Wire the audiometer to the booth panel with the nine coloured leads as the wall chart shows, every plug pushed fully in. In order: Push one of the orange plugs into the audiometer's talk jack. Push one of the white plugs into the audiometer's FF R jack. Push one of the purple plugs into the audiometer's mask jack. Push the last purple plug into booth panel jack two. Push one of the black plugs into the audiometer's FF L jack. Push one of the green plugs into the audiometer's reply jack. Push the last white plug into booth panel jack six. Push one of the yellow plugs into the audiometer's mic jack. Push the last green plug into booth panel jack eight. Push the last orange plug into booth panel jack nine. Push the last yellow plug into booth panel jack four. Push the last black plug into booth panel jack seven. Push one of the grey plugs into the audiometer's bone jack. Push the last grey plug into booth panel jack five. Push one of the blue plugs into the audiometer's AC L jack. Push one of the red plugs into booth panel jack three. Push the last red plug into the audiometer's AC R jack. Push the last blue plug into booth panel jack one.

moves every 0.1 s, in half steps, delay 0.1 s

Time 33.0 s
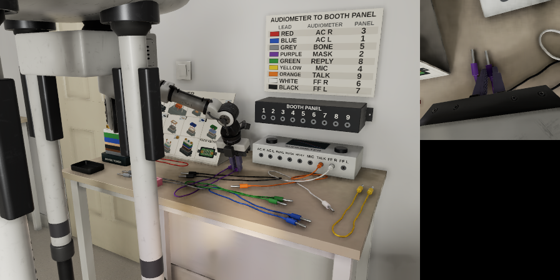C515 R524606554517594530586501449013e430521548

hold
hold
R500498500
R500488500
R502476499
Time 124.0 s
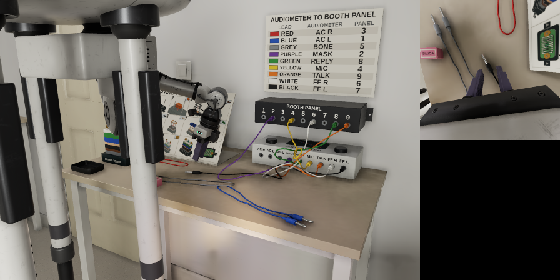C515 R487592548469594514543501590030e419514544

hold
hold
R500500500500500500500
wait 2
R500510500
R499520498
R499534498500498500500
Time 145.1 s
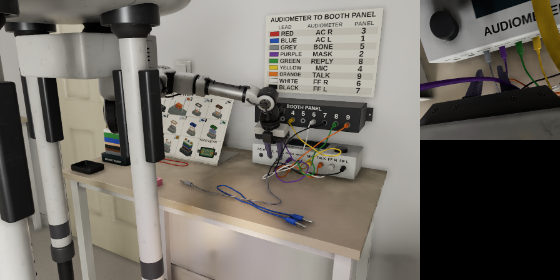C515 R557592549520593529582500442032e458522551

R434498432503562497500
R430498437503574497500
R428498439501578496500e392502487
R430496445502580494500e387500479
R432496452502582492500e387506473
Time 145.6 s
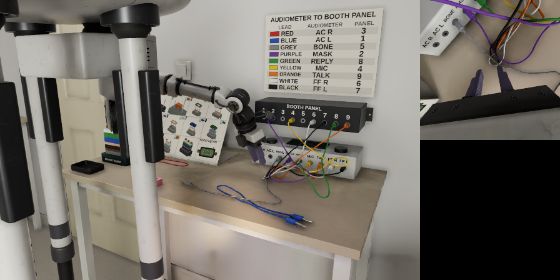C515 R539591531536592515538500408032e434521549

R437500464499582489500e397518467
R442502476497582489500
R445502481495582486500
R445502483495582488500
R443502482492582490500
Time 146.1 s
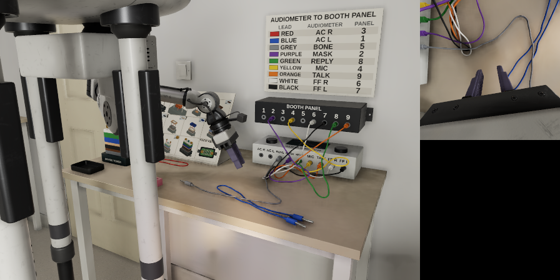C515 R523591521545588483465500406032e408527541

R445502483492582490500e477554487
R448502484492582492500e504544499
R452502487493582496500e522530512
R453502489492582498500e536516520
R454504494492582500500e549516524
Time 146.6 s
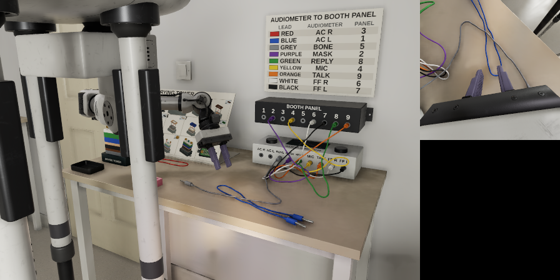C515 R509591517526582449411501455032e404539538

R455500496494582500500e557506526
R454502495496582501500e555498526
R453502497495582503500e555490526
R456500502495582505500e559458527
R457500505495582505500
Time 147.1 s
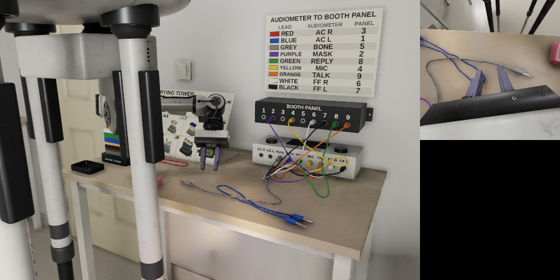C515 R497591515483578440404501527032e417541545

R461500506497582503500e576392519
R467500507497582503500e584366513
R472496511499582502500e580390503
R476500510499580502500e566440500
R478500513502580501500e552462498
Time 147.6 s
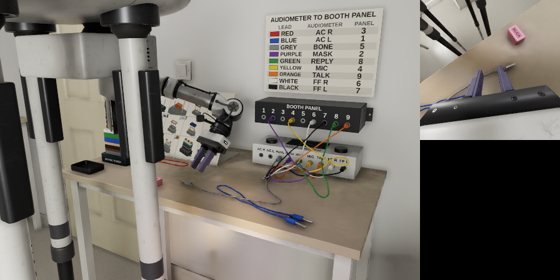C515 R487591517443575466449500586032e436517549

R480500513500582500500e542478497
R484498514499580502500e532486498
R486502513501572502500e523492500
R489504511502562501500e519492497
R494506507500544500500
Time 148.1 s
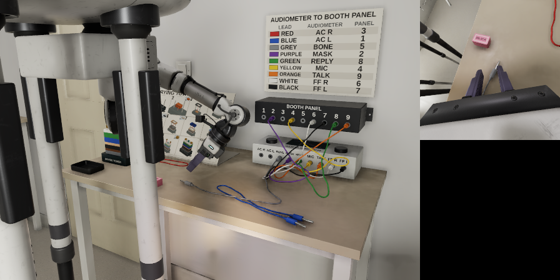C515 R482591520434574512519500598032e446511549

R497506503500524500500
hold
R500502500500502500500
hold
hold
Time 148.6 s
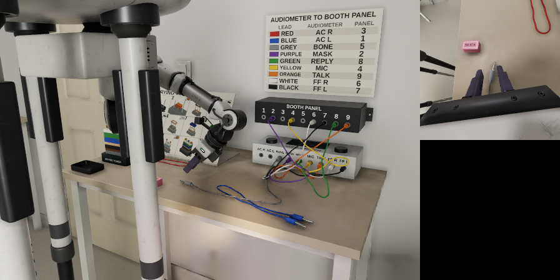C515 R481592521439574527540500592032e448510549

hold
R498510499
R498520499
R501532498e521502500
R501542496e534492497
R501542498e529502500
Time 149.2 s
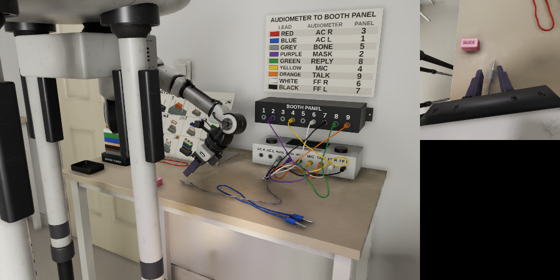C515 R480596521439574526540500592032e449511549

R500534500
R500524500
R500516500
hold
hold
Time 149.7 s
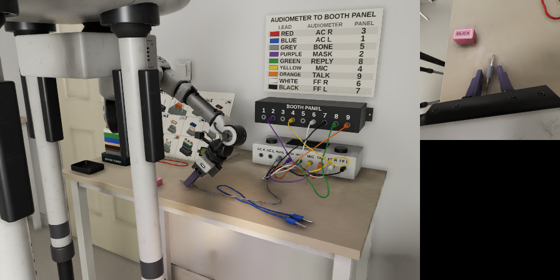C515 R480604521439574526540500592032e454514550

R501500498500500500469
hold
R500500500
hold
hold
hold
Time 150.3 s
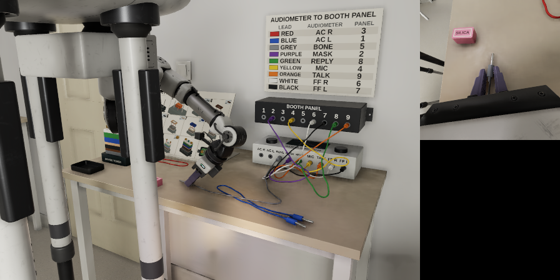C515 R481605521439574526540500592014e454514550

hold
hold
R500488500
R500474500500498500500
R505458497500488500500
R511450497500472500500
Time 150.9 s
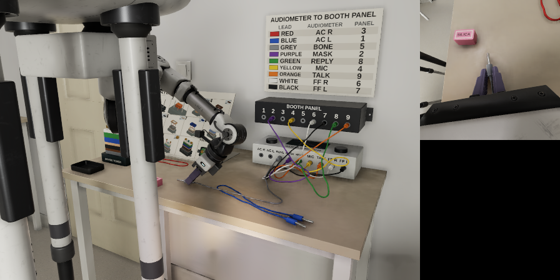C515 R481602521439574526539500592012e453512549

R522452496500452500500e489478493
R533458493499436502500e495488496
R540464490499424502500e490494499
R544466491498420499500e484498500
R552466493500420500500e484498500
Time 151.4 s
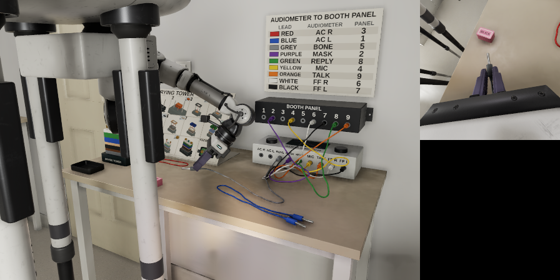C515 R487590519433574496493500600012e450508548

R558468493500420500500e484498500
R566468495500420500500e486496498
R569468498498418499500e484494498
R571468499498418499500e472514503
R572466501501420498500e461530506
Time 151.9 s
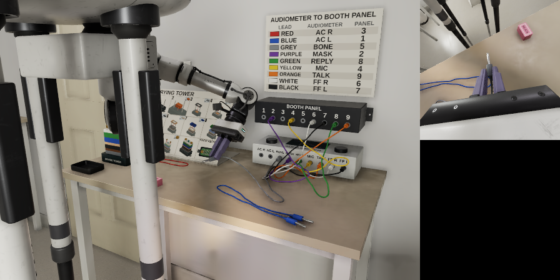C515 R503582518454574451427500569012e446507548

R574468504500420500500e457540507
R575468506498418499500e460526501
R577468507498418499500e459524499
R576466511500420500500e457516497
R575466512500420500500e462512496
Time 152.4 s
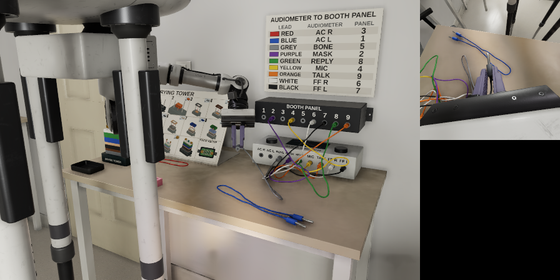C515 R526572520504574433400499493012e434515548

R575468512501418498500
R575470514501418498500
R572470518501418498500e477466485
R569472519500420500500e485466488
R565472520500420500500e498450485
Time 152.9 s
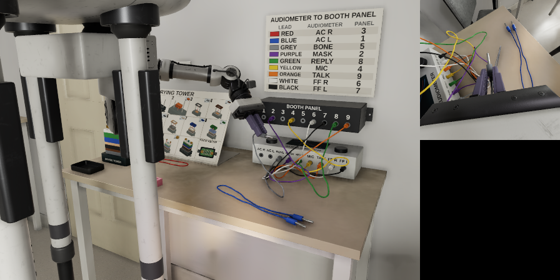C515 R543564524545574450426499432012e428511546

R561472521502422499500e512434480
R557474520502426499500e530400467
R552478516502432499500e548382455
R544482514502440501500e553400457
R538484513500444500500e550446476
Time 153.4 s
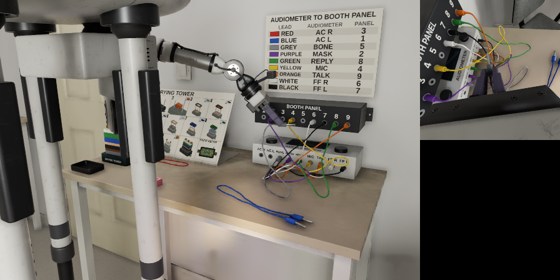C515 R559558530566574491487499401012e433490539

R535486518500442500500e549480495
R532490521500436500500e555508511
R529494523500430500500e566534524
R526498526500424500500e582560533
R523506529502424501500e594576534
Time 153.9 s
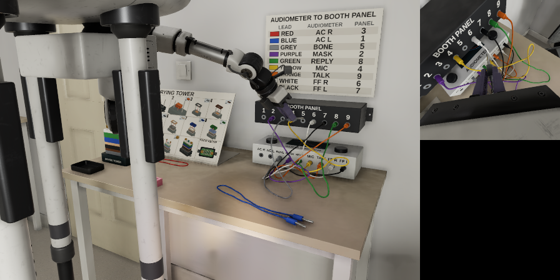C515 R568554535560575527542499409012e448487539

R521514529502428501500e600582528
R519522530500442500500e587572516
R520528533500462500500e560548506
R518528532501482502500e535526501
R513520522502494501500e516514500
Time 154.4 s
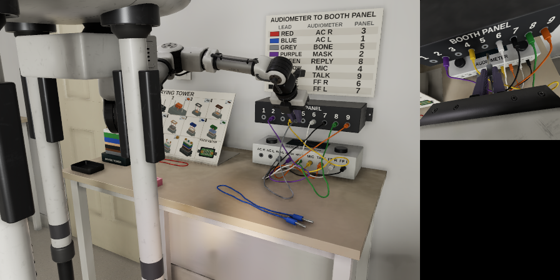C515 R574558543537574555583499445012e470505545

R507512512500498500500e506510502
Re502502501
hold
hold
hold
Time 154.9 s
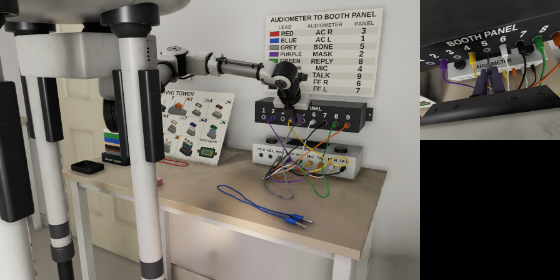C515 R576561546535574557585500448012e472507545

hold
R501500502
R505498505501496498500
R509498507502494499500
R508500508
R506500510
R506500510
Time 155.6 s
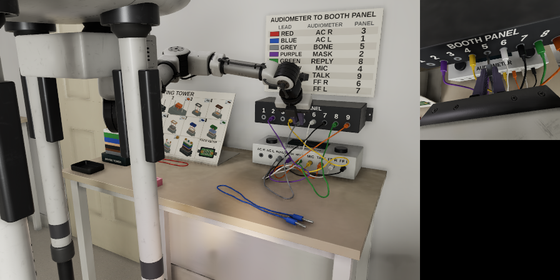C515 R577561548534573559587500450012e474507545

R506500510
R506500510
R506500510
R506500510
R507500512
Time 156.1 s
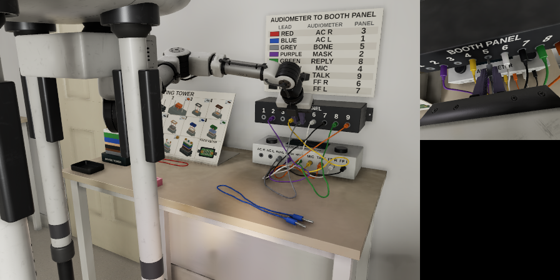C515 R579561550534574558586500450012e474508545

R506500514
R507500512
R507500512
R508500515e503494497
R509500519e501496498
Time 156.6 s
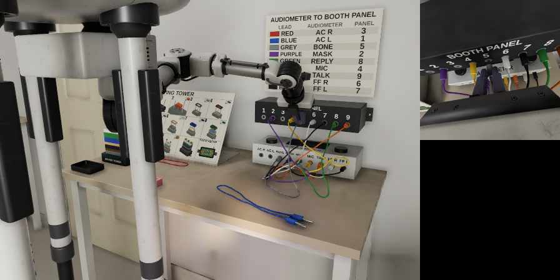C515 R580561552534574558586500450012e475508545

R511502522
R511502522
R508500517
hold
hold
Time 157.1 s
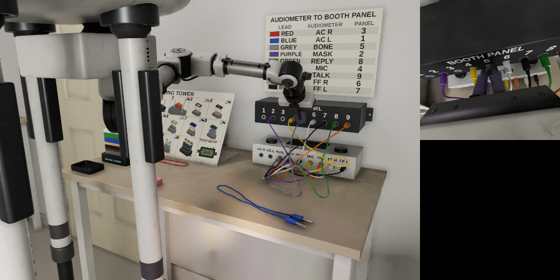C515 R581561554534574558586500449012e475508545

R500500506502498499511
R498500501
hold
R498500501
R498500501500500500500
hold
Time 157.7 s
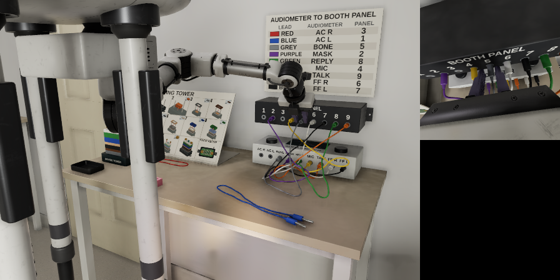C515 R581561555534574559587500450023e475508545

hold
R501500498
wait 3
R499492498
R496482491
R490472476500506500500
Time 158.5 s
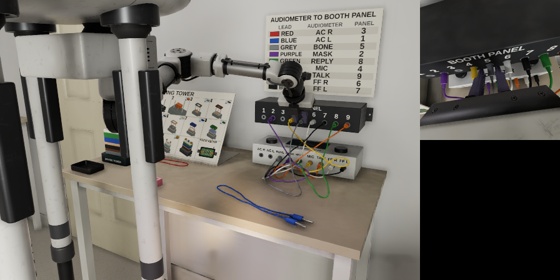C515 R581560554534574559587500450023e475508545

R484468460500514500500e475476499
R477474440498526499500e462478502
R472486420498538501500e455488506
R468500404497548503500e452500510
R469514396496556505500e451508511
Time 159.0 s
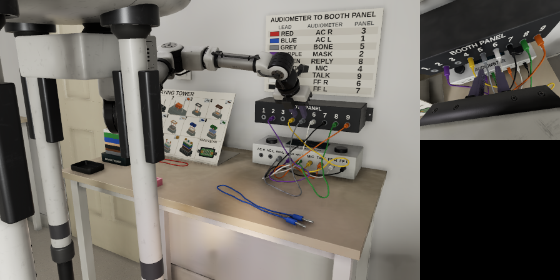C515 R576554541543574551576500435023e467504545

R469530388496564507500e455524514
R466540381495570509500e463534515
R466550381495574511500e469536514
R466554381494576513500e484540512
R465560380496576513500e500536508
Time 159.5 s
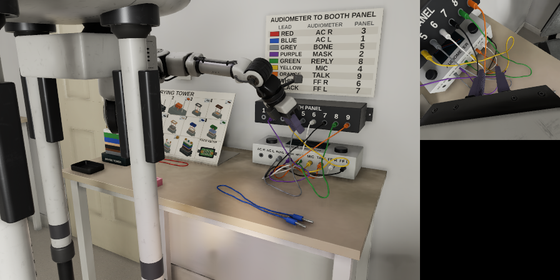C515 R568562512559579517527501404023e457509548

R464562382501574513500
R463564384503574513500
R463562386503572513500e543532502
R460564387503568511500e555528496
R462562390504560509500e567528491
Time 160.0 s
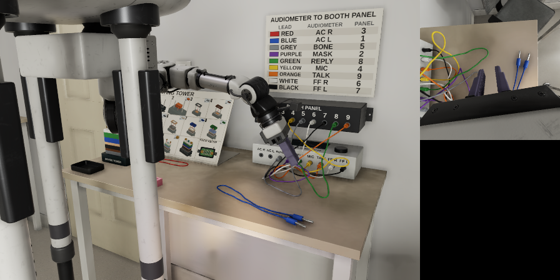C515 R558577481547586481461501408023e462518550

R467560402504550507500e570528488
R471554417503540505500e562526486
R480538445501526502500
R490524470502512501500
R497510489500504500500
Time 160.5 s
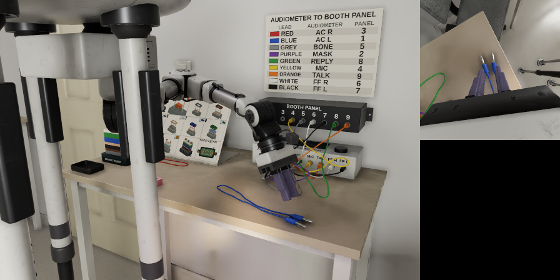C515 R551592457531589466427500432023e478525547

R499504498
hold
R500500500
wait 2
R498508499
R499520498
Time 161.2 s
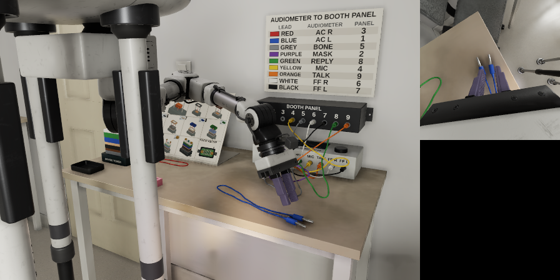C515 R550593456530589466425500433023e479526547

R497534497
R497542497
R497542497e509516496
R499536498e507516498
R500526500
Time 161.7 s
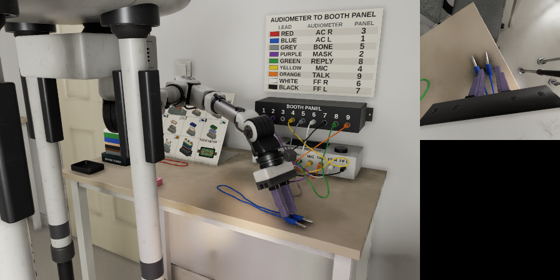C515 R549603455530589466425500433023e481531546

R499516502
R499506502
hold
hold
R500500500502500501477
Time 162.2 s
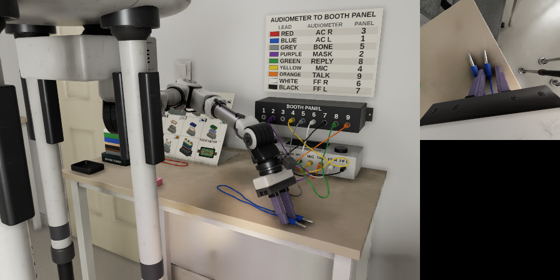C515 R549606455530589466425500433023e481533547

hold
hold
hold
hold
hold
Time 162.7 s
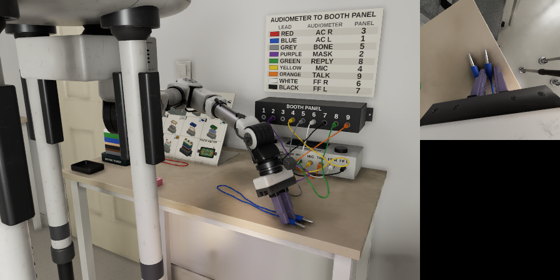C515 R549606455530589467425500433014e481533546

hold
hold
R500488500
R497472503
R491454518500492500500
R481442538498480499500e444458516
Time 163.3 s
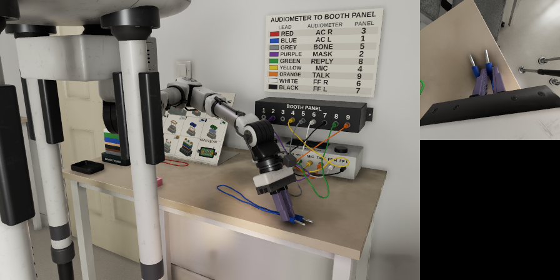C515 R549603455530589467426500433013e480531547

R471440569498462499500e409458523
R463446598500446500500e380460523
R459454617500436500500e366466513
R462458629500432500500e365470502
R467464634500428500500e378476491
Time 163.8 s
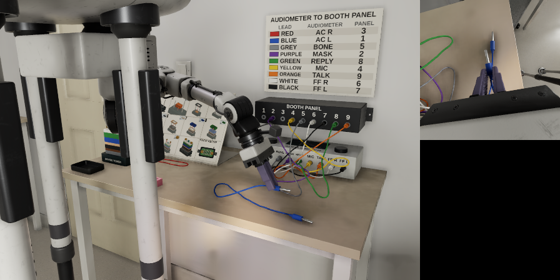C515 R541589475541589480456500410013e455521551

R471472637499424502500e394474485
R475480636500422500500
R481486636502422501500
R504500630502428501500
R529516620500434500500e525504507
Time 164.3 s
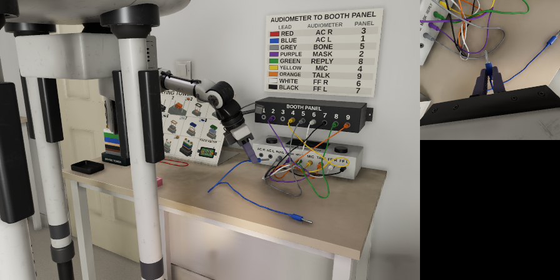C515 R533582511544589510524500403013e429516547

R550532611500438500500e558512514
R558542605502440501500e576522517
R550544599502440501500e575530514
R539542592502444501500e566528510
R531542575500458500500e552530506
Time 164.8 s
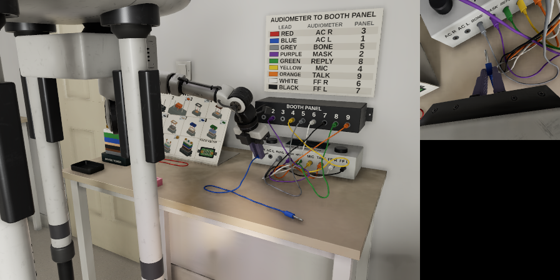C515 R543589540531589533573500432012e441520550

R526540555500476500500e536524504
R520528534502490499500
R513516520
R509506507500500500500
hold
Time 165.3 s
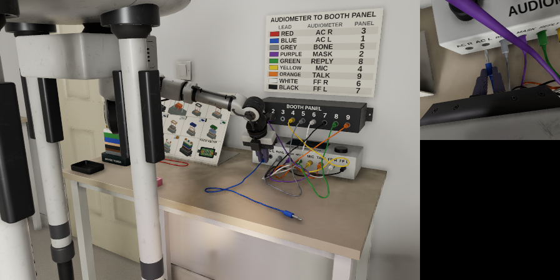C515 R549597554523589540586500449012e450526551

hold
R500500500
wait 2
R501500502500502500500
R505500505500504500500
R506500508500504500500
